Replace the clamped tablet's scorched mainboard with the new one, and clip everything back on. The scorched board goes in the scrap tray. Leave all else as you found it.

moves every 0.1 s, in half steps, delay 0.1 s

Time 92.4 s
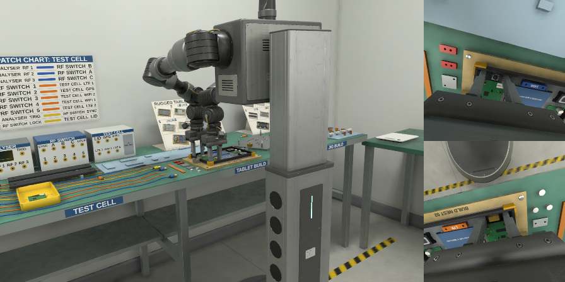C513 R500607612500600500418500443037e532509655 L479607642500600500582500557037e442504607

R510446504 L486452489
R522436511 L472450473500500500484
R545442525 L454464460500504500500
R568456539 L442484448500514500500
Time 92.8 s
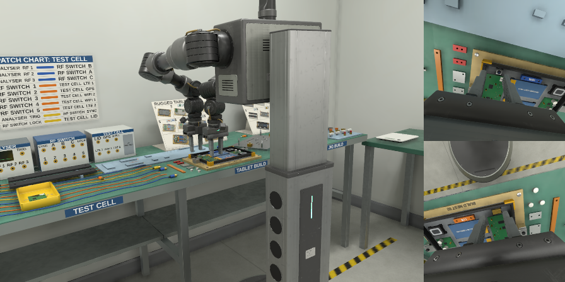C513 R502597613500600500418500443037e533501658 L476598640500600500582500557037e437497605

R581470552e550450556 L451496442498544499500
R583482560498502499540e561452561 L468500441498574499500
R579486570499512497540 L488500439500590500500
R574486578499524497540 L504498437500592500500e481482481
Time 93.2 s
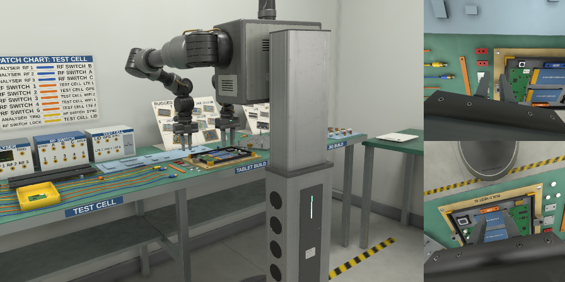C513 R518590623499600500418500443037e544492670 L466596628500600500595500530021e426493596

R562484587500534500540 L518498436500592500500e491482492
R554484592500538500540 L526500438499592502500
R545484595500540500532 L531500442499592502500
R539484597500540500500 L532500444500592500500
